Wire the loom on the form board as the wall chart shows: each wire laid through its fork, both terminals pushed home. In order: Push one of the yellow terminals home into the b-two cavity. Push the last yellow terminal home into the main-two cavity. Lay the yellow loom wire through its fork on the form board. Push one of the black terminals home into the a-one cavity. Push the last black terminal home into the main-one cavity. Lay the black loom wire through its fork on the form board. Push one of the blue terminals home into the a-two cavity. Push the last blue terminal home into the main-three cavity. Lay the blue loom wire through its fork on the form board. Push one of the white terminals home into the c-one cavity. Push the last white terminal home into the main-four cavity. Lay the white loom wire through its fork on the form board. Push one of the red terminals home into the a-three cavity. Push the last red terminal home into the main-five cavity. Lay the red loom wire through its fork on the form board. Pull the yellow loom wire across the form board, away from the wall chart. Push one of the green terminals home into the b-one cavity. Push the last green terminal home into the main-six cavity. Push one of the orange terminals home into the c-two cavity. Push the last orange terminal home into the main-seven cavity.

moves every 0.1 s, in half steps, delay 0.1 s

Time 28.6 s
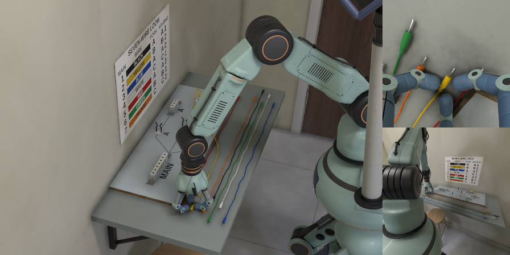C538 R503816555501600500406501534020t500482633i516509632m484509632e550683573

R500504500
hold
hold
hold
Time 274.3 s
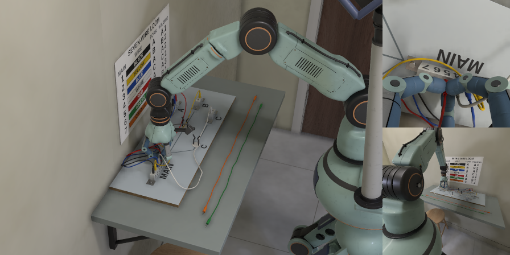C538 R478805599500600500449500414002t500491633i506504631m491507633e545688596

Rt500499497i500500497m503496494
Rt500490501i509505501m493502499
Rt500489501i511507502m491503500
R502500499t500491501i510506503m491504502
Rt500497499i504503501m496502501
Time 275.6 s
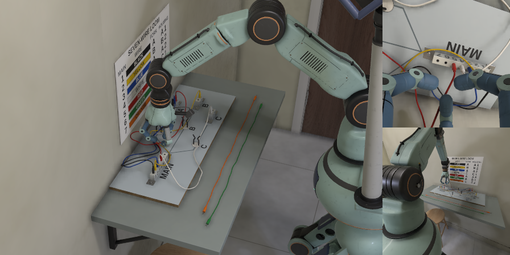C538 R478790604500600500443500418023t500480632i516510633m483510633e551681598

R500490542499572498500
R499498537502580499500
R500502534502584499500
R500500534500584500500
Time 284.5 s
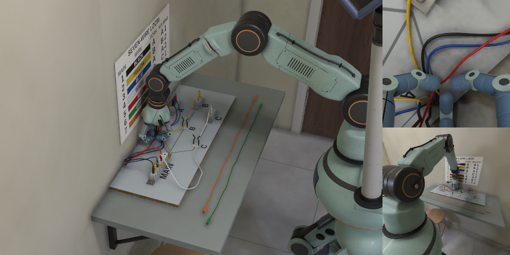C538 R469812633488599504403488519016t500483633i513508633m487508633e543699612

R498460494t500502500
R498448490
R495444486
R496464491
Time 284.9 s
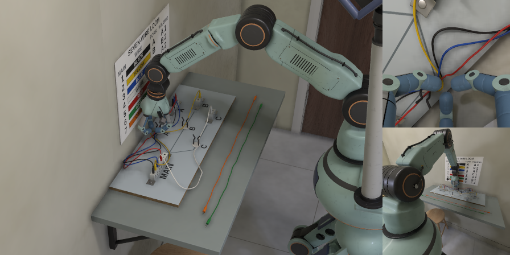C538 R468802631488599504403487519015t500484633i513508633m487508633e546693611

hold
R500500500
hold
R503498505500502500500t500497500i503502500m497502500
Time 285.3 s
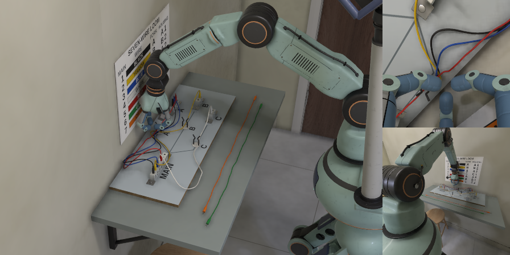C538 R468799631488599504403488519015t500485633i513508633m487508633e547691610

R515498531497516500500
R527496557497530500500
R533496568496536501500
R534496566496536501500
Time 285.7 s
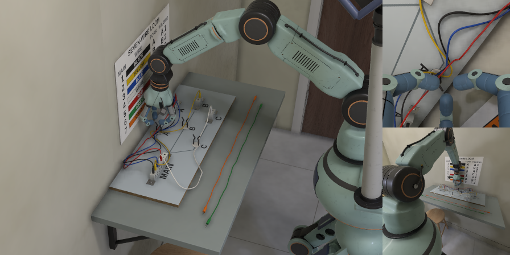C538 R472798639489599504407488534021t500482633i516509633m484509633e548690613

R531500561497532500500
R526508555497528500500
R517522535497520500500
R508534514
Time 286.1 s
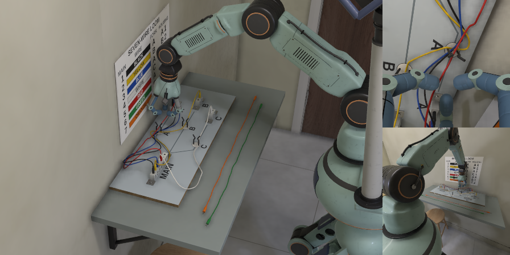C538 R478799652490599503417489555021t500482633i516509633m484509633e551690620

R503538505
R501532502
R500518500
R499504498500502500500
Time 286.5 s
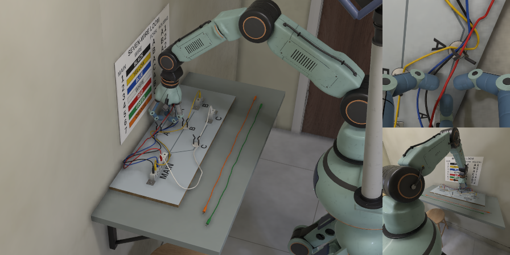C538 R479807653490599503418490557021t500482633i516509633m484509633e550694622

hold
R500500500
Rt500506500i495497500m505497500
hold
Rt500505500i495497500m505497500
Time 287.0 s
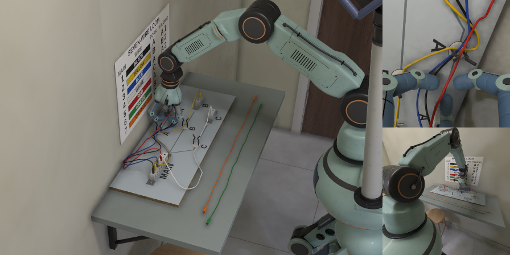C538 R479807653490599503419490557019t500483633i515509633m485509633e549694622

Rt500505500i495497500m505497500
Rt500505500i495497500m505497500
Rt500505500i495497500m505497500
Rt500505499i495497499m505497499
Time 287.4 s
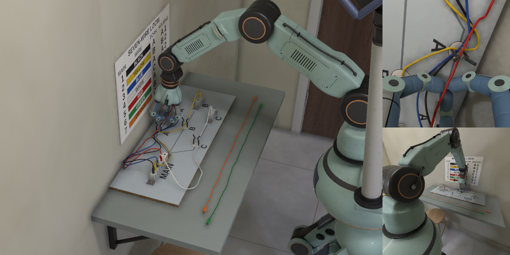C538 R479807653490599503419490557004t500490633i509505633m491505633e549694622

Rt500506499i494497499m505497499
Rt500506499i494497499m506497499
Rt500506499i498498498m506496498
Rt500503497i496497496m504497496
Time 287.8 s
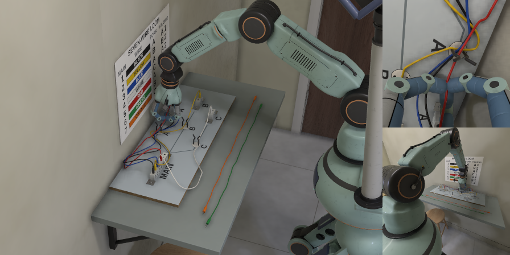C538 R479807653490599503419490557000t500494635i507505636m495504635e549694622

Rt500506496i492494494m507495494
R501500502502500499500t500506496i491494494
R503506505504506499500t500506496
R507512510509512499500i492494494m507495494
R509514513510514498500
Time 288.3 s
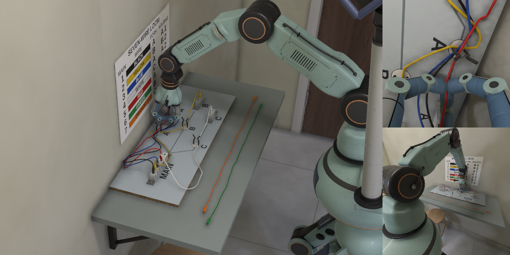C538 R479808654490599506420489560000t500494634i506504635m495504634e549694622

R509514513510514498500
R508514514510514498500
R508514514510514498500
R509514513510514498500
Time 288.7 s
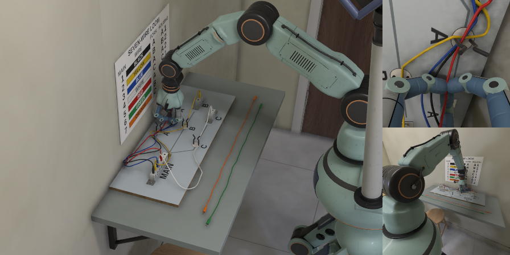C538 R481811657493599514427485567000t500494634i506504635m495504634e548695621

R508512511510512498500
R505506507506508498500
R502502503
hold
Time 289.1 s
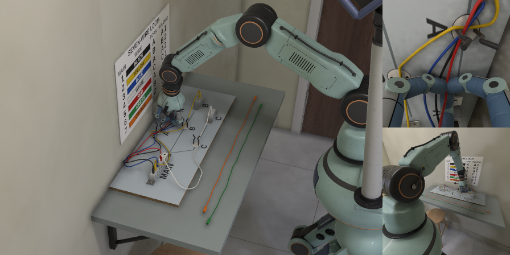C538 R483813659496598520432483571000t500494634i506504635m495504634e547697621

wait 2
Rt500502497i496497495m503497496
Rt500494499i503501497m496501498
Rt500489499i508504498m491504498
Rt500489500i508505499m491505499
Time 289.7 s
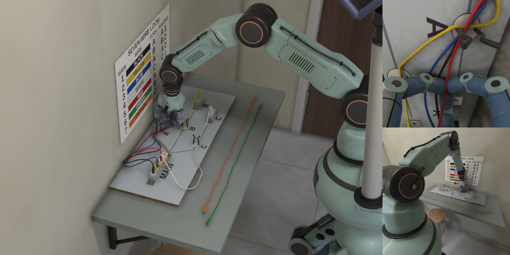C538 R483813659496598520432483571002t500491633i508505633m493504633e547697621

Rt500492500i507504500m491505500
Ri503502500m494504500
Rt500497500m495503500
R498498501t500499500
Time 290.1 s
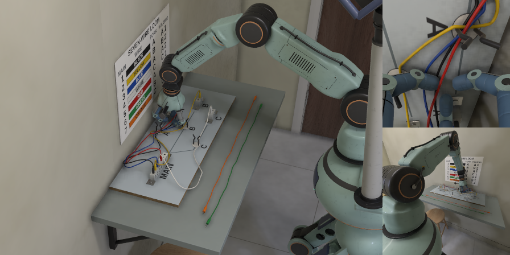C538 R483813659496598520432483571020t500481632i515509633m484509632e547697621

R496492501503494505500m498501501
R494484502505488511500t500502500i498499499m501500500
R497474502504488509500t500505498i495497497m506497498
R498466501502494506500t500508496i492495494m509495494
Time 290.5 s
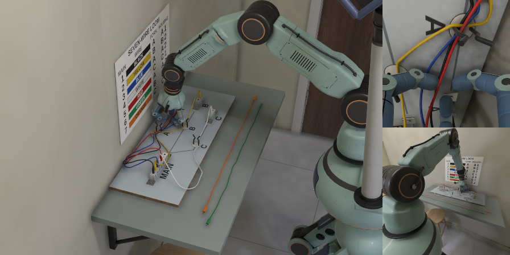C538 R482810659490597522429478567021t500482632i514509632m483510632e549694620

R502454499i492495495m508495495
R508442497501498502500t500497502i504502503m498501503
R515432494
R520432493
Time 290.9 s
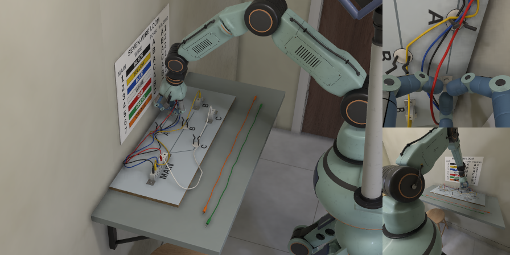C538 R483799659487596523428475565011t500486631i510506630m488507630e553687618

R512458496m498501501
R504488499
R500500500
hold
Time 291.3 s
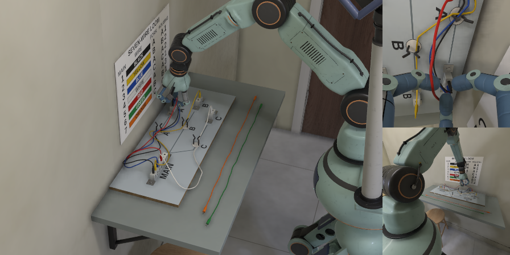C538 R485792659487596523428475565018t500483633i514508632m485508633e557680617

hold
R486504498493480500500t500506500i496498500m504498500
R473508492488460501500
R469512495490458502500t500505500i496497500m504498500
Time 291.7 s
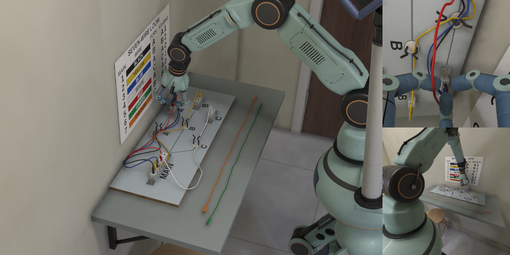C538 R483792658485597518422477558014t500486633i513507633m487508633e557681617

R471512496492464503500t500505500i496497500m504497500
R471514496494468502500t500504500i496497500m504497500
R472514495496472501500t500505500i495498500m504497500
R483510497497484500500t500505500i495498500m505498500
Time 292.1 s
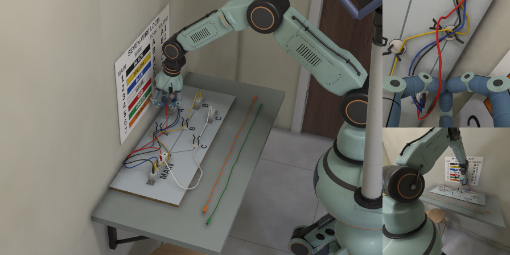C538 R476795656481598509409479536002t500492633i508504633m491505633e554685620

R494504499t500505500i495497500m505498500
Rt500506499i495496499m505497499
Rt500507498i493496498m506496498
Rt500503498i496497497m503498497
Rt500506496i493495495m507496495
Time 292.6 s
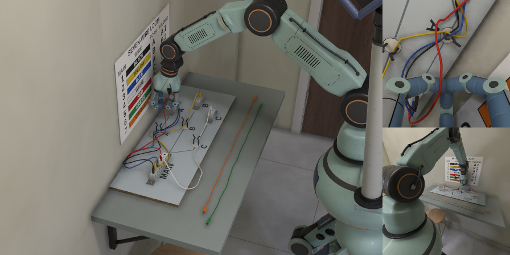C538 R475796656481598507408479532000t500494636i506505636m493504636e553688621

Ri493495494
hold
Rt500506496
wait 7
R500500500500498500500
hold
hold
R496496491
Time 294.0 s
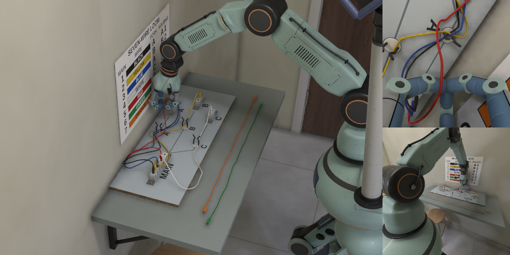C538 R475796656481598507407479531000t500494635i506504636m493505635e553688621

R491492477
R489490466
R489490464
R488494465
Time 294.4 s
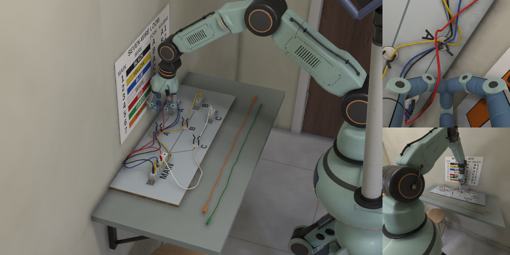C538 R473794651481598507407479532000t500494635i506504636m493505635e553687619

R488502465
R486508466
R486512466
R487514468
